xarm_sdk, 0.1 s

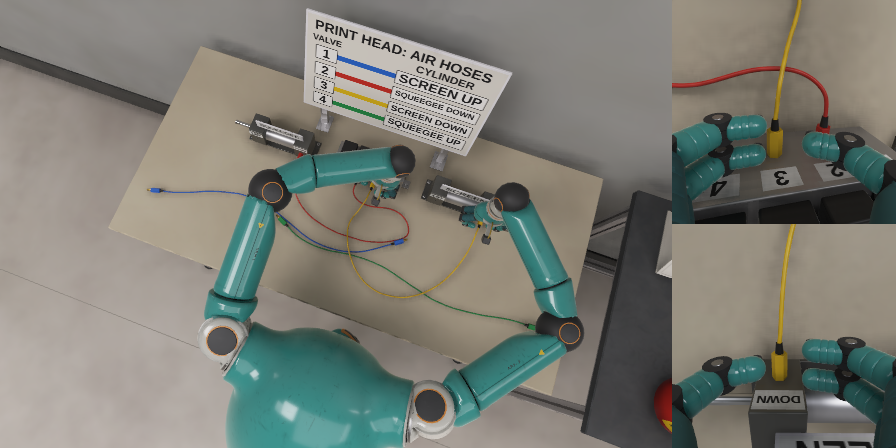R 570 -263 64, 0 -1 -100, -4 100 -1, 25, tips 0 -22 129, 12 20 130, -12 20 130. L 573 50 63, 0 22 -97, 2 97 22, 24, tips 0 21 130, 12 -20 131, -12 -20 131. Base. Camera 162 -3 1238, 23 9 -97, 34 -94 -1
right.set_servo_cartesian([569.6, -263.5, 63.7, -179.5, 0.2, -177.6])
right.set_gripper_position(167)
right.move_thumb(0.0, -21.6, 129.3)
right.move_index(11.5, 20.3, 130.3)
right.move_middle(-11.5, 20.2, 130.5)
left.set_servo_cartesian([572.6, 49.9, 62.5, 167.0, -0.1, 178.8])
left.set_gripper_position(163)
left.move_thumb(0.0, 21.3, 129.7)
left.move_index(11.5, -19.8, 130.7)
left.move_middle(-11.5, -20.2, 130.6)
base.move(0.0, 0.0, 0.0)

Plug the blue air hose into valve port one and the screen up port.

right.set_servo_cartesian([541.0, -243.8, 88.0, -179.4, 0.2, -182.4])
right.move_thumb(0.0, -21.9, 129.4)
right.move_index(11.5, 20.2, 130.4)
right.move_middle(-11.5, 20.8, 130.6)
left.set_servo_cartesian([544.7, 80.9, 87.7, 173.2, 0.6, 185.4])
left.move_thumb(0.0, 21.8, 129.5)
left.move_index(11.5, -19.8, 130.5)
left.move_middle(-11.5, -19.7, 131.0)
base.move(0.1, 0.1, 0.0)
